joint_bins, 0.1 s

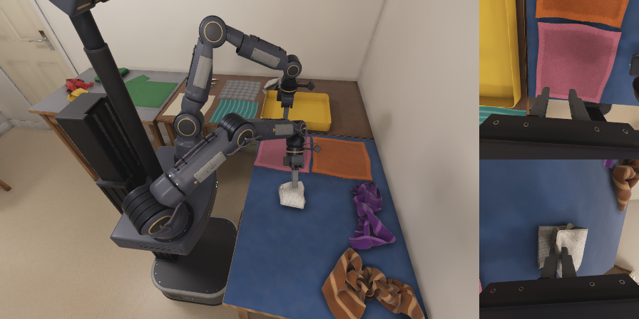R joints -49 86 -16 44 -28 92 44, 499 85 844, 6 -64 -77, 10 -76 64, 8. L joints 9 19 -6 92 -19 65 -12, 451 369 980, 0 0 -100, -7 -100 0, 33. Torso joints 491. Base. Camera 387 -501 1589, -13 68 -72, 99 13 -5

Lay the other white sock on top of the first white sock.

130 138 126 110 129 142 130 16 128 128 128 128 128 128 128 76 128 128 128 128
